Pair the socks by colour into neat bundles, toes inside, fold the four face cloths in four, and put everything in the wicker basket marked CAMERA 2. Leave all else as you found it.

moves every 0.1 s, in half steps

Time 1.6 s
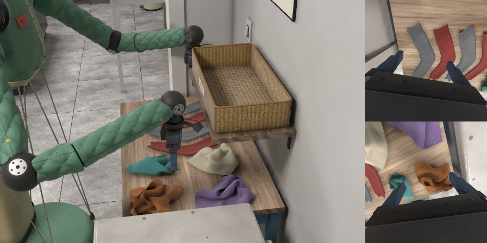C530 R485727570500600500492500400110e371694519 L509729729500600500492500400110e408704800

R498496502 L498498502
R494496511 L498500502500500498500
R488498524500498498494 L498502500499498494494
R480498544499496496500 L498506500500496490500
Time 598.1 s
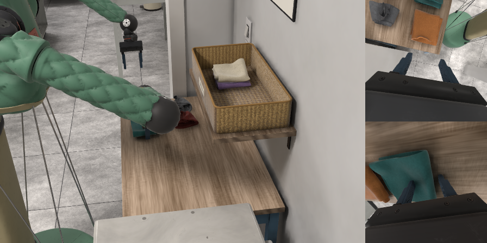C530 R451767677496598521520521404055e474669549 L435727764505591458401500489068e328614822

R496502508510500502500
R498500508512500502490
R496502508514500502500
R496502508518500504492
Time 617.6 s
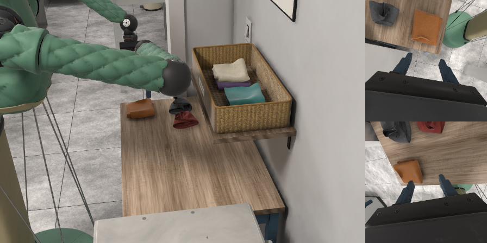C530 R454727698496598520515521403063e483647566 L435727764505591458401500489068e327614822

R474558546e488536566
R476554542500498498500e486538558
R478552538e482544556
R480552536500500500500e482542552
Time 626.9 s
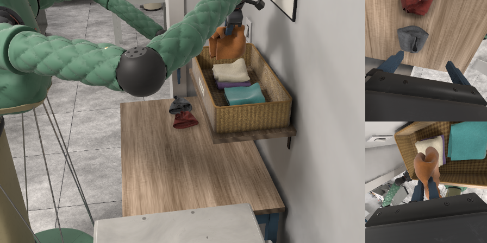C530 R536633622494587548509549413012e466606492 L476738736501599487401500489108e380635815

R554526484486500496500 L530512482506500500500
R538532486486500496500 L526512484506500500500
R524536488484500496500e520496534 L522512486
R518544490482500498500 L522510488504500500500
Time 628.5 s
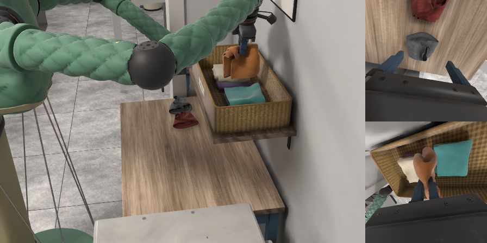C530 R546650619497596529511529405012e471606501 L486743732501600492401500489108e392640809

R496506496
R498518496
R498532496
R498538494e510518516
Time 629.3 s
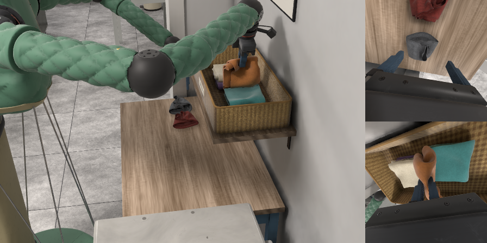C530 R546662617496595530510530405012e470611500 L485743732501600492401500489108e392640809

R500512476504500500500
R500512476506500500500
R500512472508500500500
R500512470508500500500
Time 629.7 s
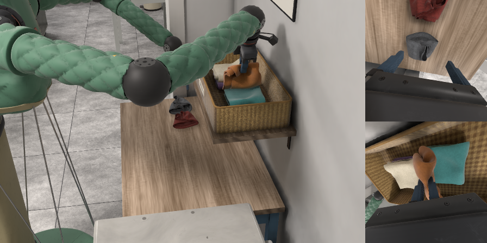C530 R547665612496594534510535407012e468614496 L485743732501600492401500489108e392640809

R500514470508500502500
R500514472508500502500
R502514474508500500500
R500516474508500500500e492518490
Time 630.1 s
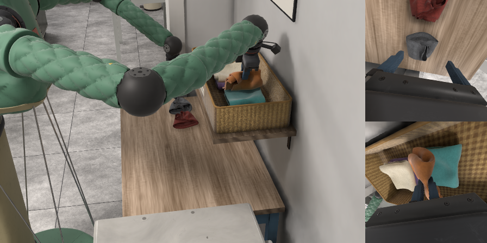C530 R547669607495592539510540409012e464618491 L485743732501600492401500489108e392640809

R500518474510500500500
R500516474510500500500
R500518476510500502500
R500520476510500502500
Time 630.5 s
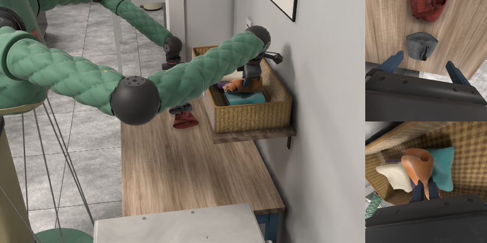C530 R548673602494589545510546412012e461622486 L485743732501600493401500489108e392640809

R500522476508500500500
R500520478508500500500
R498520484508500500500
R498520488506500500500
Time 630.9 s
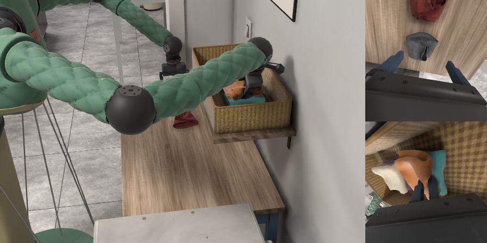C530 R548678598494586550510550414012e458626483 L485743732501600492401500489108e392640809

R498518490506500500500
R498518492
R498514494504500500500
R498508498504500500500
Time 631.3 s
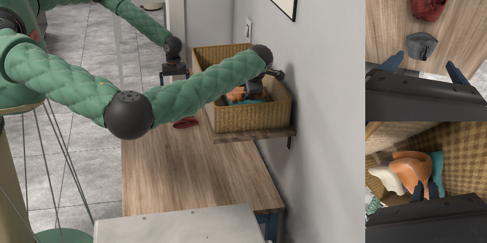C530 R548682597494585552509553416012e457629482 L485743732501600493401500489108e392640809

hold
hold
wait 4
R496500500
hold
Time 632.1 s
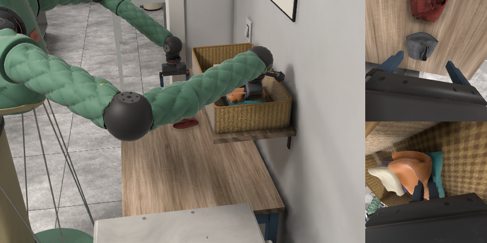C530 R548683597494585553509553416012e457630482 L485743732501600493401500489108e392640809

hold
hold
R498496498498500500500e514494516
R498494498496500500510e514492516
R498492498496500500500
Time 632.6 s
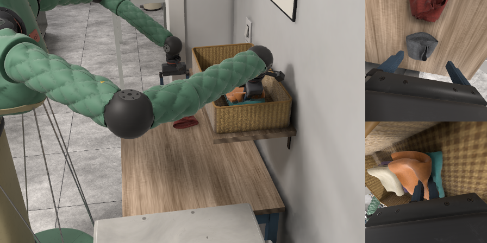C530 R548682597494585552509552415023e457628482 L485743732501600493401500489108e392640809

R498494498494500500500
R498492498494500498500
R498492498494500498512
R498492494492500498500
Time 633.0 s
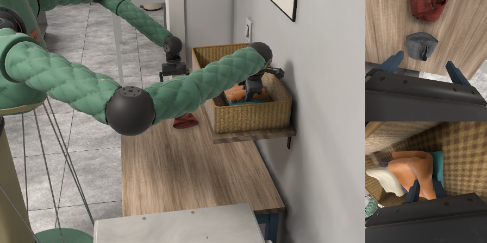C530 R548682597495588548510548413035e458626483 L485743732501600492401500489108e392640809

R498492492490500500510
R498492488488500500500
R498492486486500498509
R498492484486500498500
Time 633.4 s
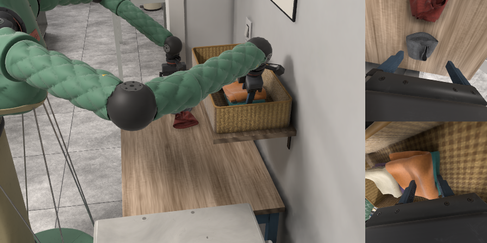C530 R548681595495592540510540409054e459623484 L485743732501600493401500489108e392640809

R500492484488500498510
R500492482488500498500
R498494482488500498504
R498490484490500500500
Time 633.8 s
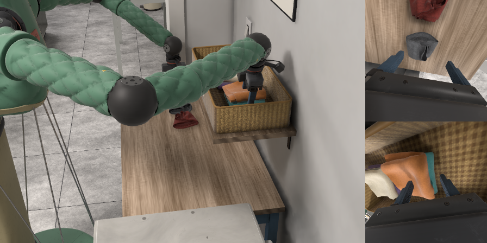C530 R549680592497595532510532406068e460620484 L485743732501600492401500489108e392640809

R498480486490500500500
R496464488492500498500
R494452488494500498500e512476514
R490446492494500500500
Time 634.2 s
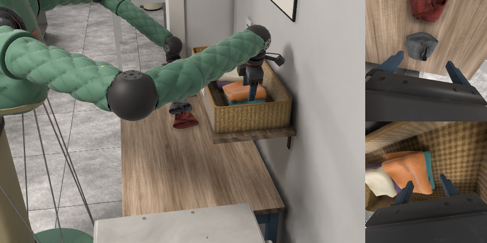C530 R548674589497597526510526404068e460616484 L485743732501600492401500489108e392640809

R486442496
R476444502
R470444506
R470452506
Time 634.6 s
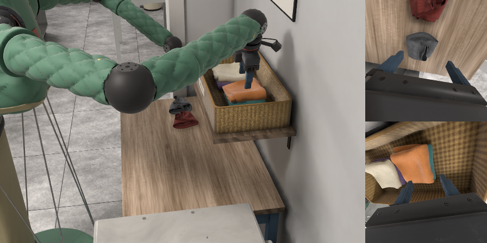C530 R544662590497597524510524404068e459611483 L485743732501600492401500489108e392640809

R474464506
R484478502e508490510 Le514506494
hold
hold
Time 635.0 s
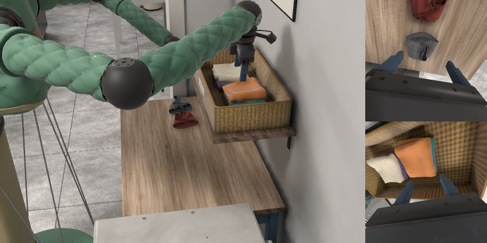C530 R541657591497597524510524404068e458608482 L485743732501600492401500489108e392640809

hold
hold
hold
hold
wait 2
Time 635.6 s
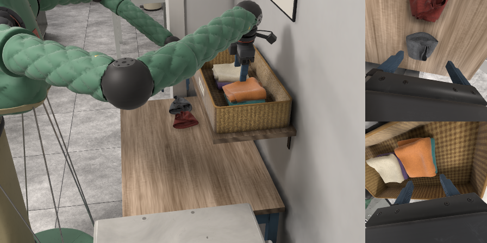C530 R541657591497597524510524404068e458608482 L485743732501600492401500489108e392640809

R484496492 L500500498502500500500
R468494486 L502504498
R452492478 L504508498
R438492474500500500503 L504512500
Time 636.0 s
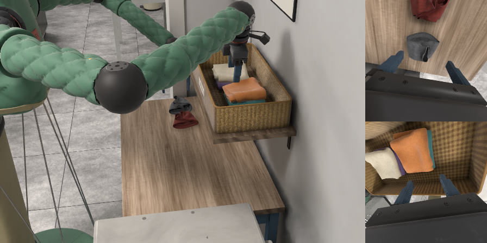C530 R534656588497597524510524404068e455609478 L486745732501600493401500489108e393641809

R432494472 L504514500502500500500
R430496470e466502464 L506516500
R428498468e464500464 L506516500502500500500
R428498468 L506518500502500500500
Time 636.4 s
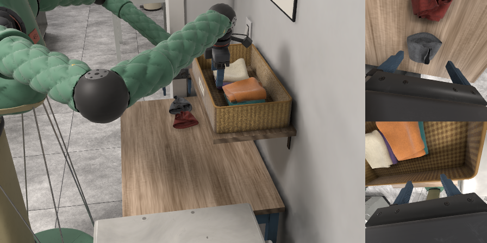C530 R519656582498597524510524404071e445608468 L488749733500600494401500489108e395642808

R424502468 L506520500
R422506466500500500503 L506520498502500500500
R426508466 L504518500
R428510464e456502468 L502518500504500500500
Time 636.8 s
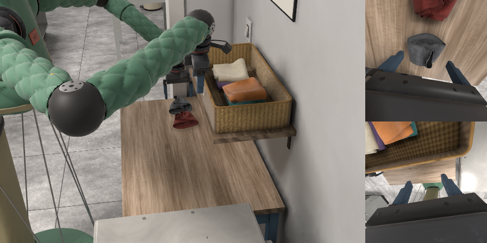C530 R504658575498597524510524404074e434610458 L489754733500600496401500489108e398645806

R436518466 L500518500
R444524466500500502504 L500518498
R446536466 L500518500
R450544466 L500516500502500500500
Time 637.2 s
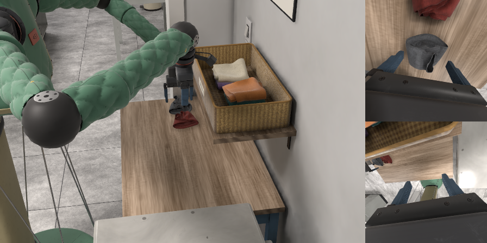C530 R492665567497597524510524404078e422611451 L489758732500600497401500489108e399647804

R454548468 L498516502
R456548468500500500504 L498514500
R458544470 L498514500
R460542474 L498514500
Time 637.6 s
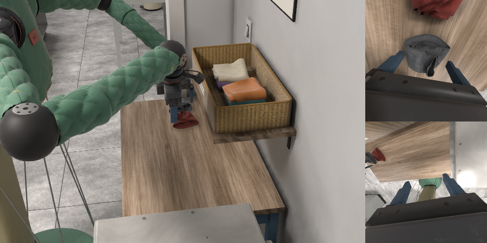C530 R483675561497597524510524404082e412615445 L489762732500600498401500489108e400649803

R464542474 L498514500
R464542474500500500504 L498514500
R468538476 L498514500
R470536480 L498512502
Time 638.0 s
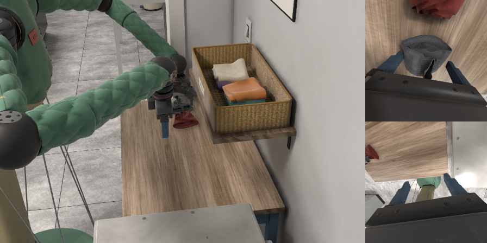C530 R476684555497597524510524404086e403617441 L489765732500600498401500489108e401650803

R474534482 L498510502
R476532484500500500504 L498508502
R478528488 L498508500
R480524490 L498508500
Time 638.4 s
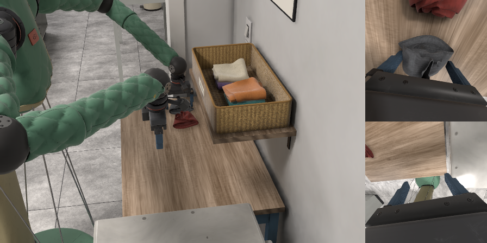C530 R472692552497597524510524404090e398618439 L489767732500600498401500489108e401652802

R484518492 L498506502
R490510496 L498502502
R494504500
hold
